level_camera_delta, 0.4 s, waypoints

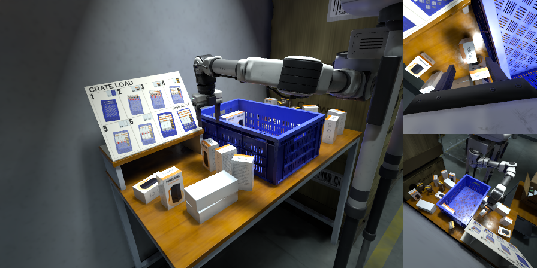R 5 295 829, 0 100 2, 90 -1 43, 70. Base. Camera 1327, -3 39 92, 100 9 0

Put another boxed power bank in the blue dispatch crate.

R496591497498500500500 B500500500
